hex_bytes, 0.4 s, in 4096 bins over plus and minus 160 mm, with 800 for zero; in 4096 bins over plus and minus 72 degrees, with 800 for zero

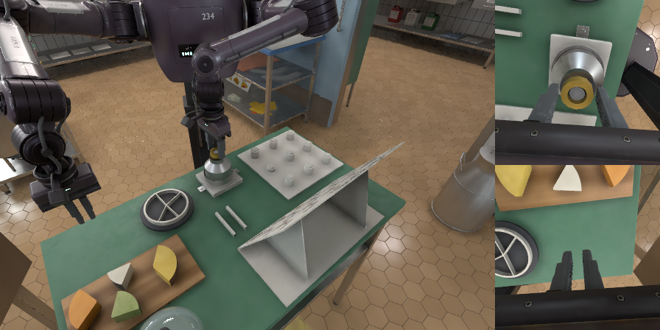R -375 495 381, 0 100 -1, -80 -1 -59, 13. L -101 531 666, 1 100 -1, -65 1 76, 49. Base. Camera 1505, 0 67 75, 100 0 0

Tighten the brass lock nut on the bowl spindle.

800800800800800800E208028078027F37F66A58E1800800800
